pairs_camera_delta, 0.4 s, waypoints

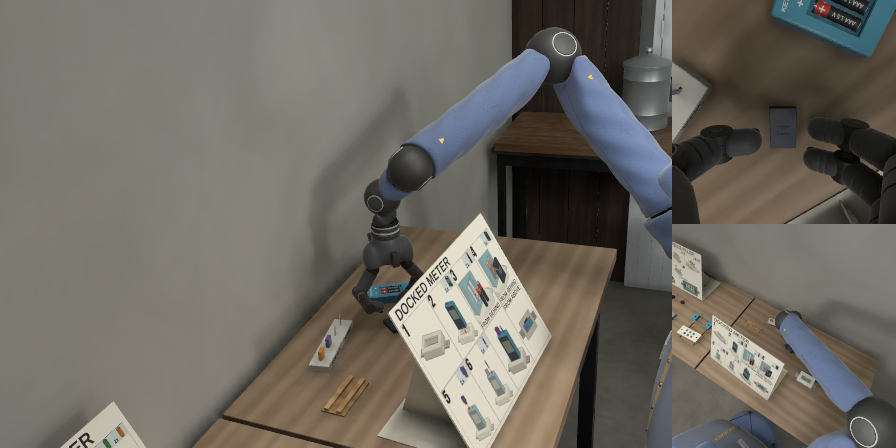R 124 183 1658, 11 91 41, 94 -22 25, 38, tips 0 -31 159, 15 30 160, -15 29 160. Base. Camera 894, -10 -91 -40

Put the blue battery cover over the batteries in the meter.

position x=+0 y=+8 z=-2 rotation rx=-0.8 ry=-3.7 rz=-1.3 grip=-1 thumb thumb_x=+0 thumb_y=+0 thumb_z=+0 index index_x=+0 index_y=+0 index_z=+0 middle middle_x=+0 middle_y=+0 middle_z=+0 | base forward=+0 left=+0 turn_left=+0.0
